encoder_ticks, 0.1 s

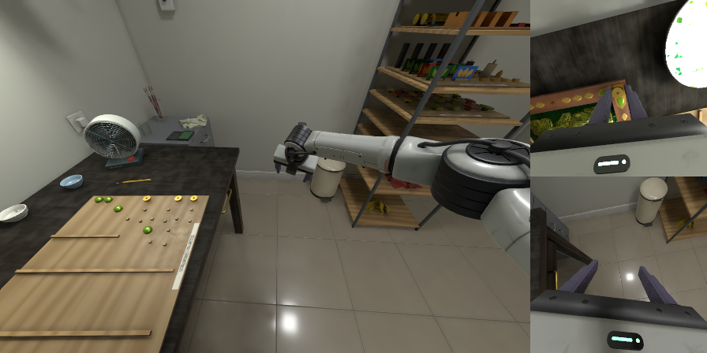R joints 92 4 -108 58 -108 59 79, 688 -20 86, 52 0 -85, -22 -97 -14, 96. L joints 98 114 -104 44 92 -83 -159, 25 819 59, 0 0 -100, 100 2 0, 32. Torso joints 298. Base. Camera 154 11 526, 75 10 -65, 14 -99 0
3092,2089,819,2707,821,2717,2947,96,3165,3346,865,2544,3099,1101,235,32,298,0,0,2048

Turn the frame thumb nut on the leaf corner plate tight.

3092,2089,819,2707,821,2717,2947,96,3165,3345,865,2543,3099,1100,247,38,298,0,0,2048
